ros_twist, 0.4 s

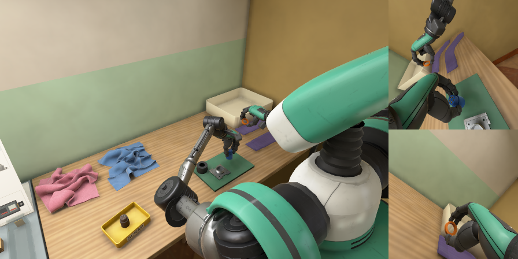R 617 -339 918, 56 2 -83, 83 3 56, 28, tips 15 25 124, 24 68 125, 7 68 124, -10 43 56, -22 42 51. L 507 -149 880, 1 -1 -100, -22 97 -1, 23, tips 16 -24 124, 23 -61 125, 6 -62 126, -9 -41 58, -21 -40 52. Base. Camera -84 403 1530, 71 -44 -55, -54 -84 -2

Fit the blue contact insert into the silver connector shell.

right_twist: {linear: {x: 0.000, y: 0.000, z: 0.000}, angular: {x: 0.00, y: 0.00, z: 0.00}}
right_gripper: {position: 0.013}
right_thumb: {thumb_x: 0.000, thumb_y: 0.000, thumb_z: 0.000}
right_index: {index_x: 0.000, index_y: 0.000, index_z: 0.000}
right_middle: {middle_x: 0.000, middle_y: 0.000, middle_z: 0.000}
right_ring: {ring_x: 0.000, ring_y: 0.000, ring_z: 0.000}
right_little: {little_x: 0.000, little_y: 0.000, little_z: 0.000}
left_twist: {linear: {x: -0.041, y: 0.123, z: -0.006}, angular: {x: 0.00, y: -0.01, z: -0.07}}
left_gripper: {position: 0.008}
left_thumb: {thumb_x: 0.000, thumb_y: -0.006, thumb_z: 0.000}
left_index: {index_x: 0.000, index_y: 0.004, index_z: -0.001}
left_middle: {middle_x: 0.001, middle_y: 0.003, middle_z: -0.002}
left_ring: {ring_x: -0.001, ring_y: -0.002, ring_z: -0.002}
left_little: {little_x: -0.002, little_y: -0.005, little_z: -0.005}
cmd_vel: {linear: {x: 0.000, y: 0.000}, angular: {z: 0.000}}
